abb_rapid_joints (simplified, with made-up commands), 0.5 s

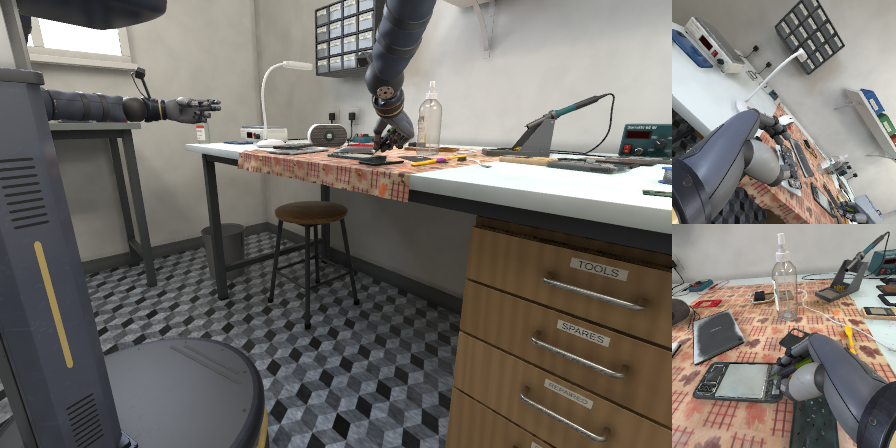R joints 52 72 -96 103 -18 -22 156, 519 -317 798, 32 58 -75, 88 -47 0, 2, tips 15 38 124, 25 54 126, 6 55 125, -10 43 56, -22 42 51. L joints -17 26 7 103 120 -36 -3, 471 229 904, 29 -96 0, -96 -29 0, 35, tips 15 -22 124, 24 -72 125, 6 -72 125, -10 -40 66, -22 -39 59. Torso joints 704. Base. Camera -283 -670 856, 82 49 -29, 52 -86 0
T_ROB_R: MoveAbsJ [51.7,72.0,-95.6,102.9,-18.5,-21.6,155.7], v10, fine, tool0;
T_ROB_R: g_MoveTo 1.5;
T_ROB_R: Set_thumb [15.5,37.5,123.7];
T_ROB_R: Set_index [25.2,53.6,125.6];
T_ROB_R: Set_middle [5.7,54.5,125.2];
T_ROB_R: Set_ring [-10.0,42.9,55.8];
T_ROB_R: Set_little [-21.9,42.0,50.7];
T_ROB_L: MoveAbsJ [-16.5,26.5,7.0,103.1,119.8,-36.4,-3.2], v10, fine, tool0;
T_ROB_L: g_MoveTo 34.9;
T_ROB_L: Set_thumb [15.4,-22.1,124.1];
T_ROB_L: Set_index [23.6,-72.0,125.2];
T_ROB_L: Set_middle [6.0,-71.9,125.3];
T_ROB_L: Set_ring [-9.7,-39.9,65.7];
T_ROB_L: Set_little [-21.6,-38.5,59.3];
Set_torso [704.2];
Set_base [0.0,0.0,0.0];

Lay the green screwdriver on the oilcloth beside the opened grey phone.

T_ROB_R: MoveAbsJ [63.2,71.8,-104.3,108.2,-2.1,-30.1,135.1], v100, fine, tool0;
T_ROB_R: g_MoveTo 0.0;
T_ROB_R: Set_thumb [16.4,48.5,120.7];
T_ROB_R: Set_index [22.2,47.5,123.5];
T_ROB_R: Set_middle [5.7,49.6,122.2];
T_ROB_R: Set_ring [-10.5,42.5,56.1];
T_ROB_R: Set_little [-21.5,42.1,50.5];
T_ROB_L: MoveAbsJ [-16.5,26.5,7.0,103.0,119.8,-36.4,-3.2], v10, fine, tool0;
T_ROB_L: g_MoveTo 34.6;
T_ROB_L: Set_thumb [15.6,-22.1,124.4];
T_ROB_L: Set_index [23.6,-71.5,125.2];
T_ROB_L: Set_middle [6.0,-72.0,125.3];
T_ROB_L: Set_ring [-9.8,-39.9,65.7];
T_ROB_L: Set_little [-21.4,-39.0,58.7];
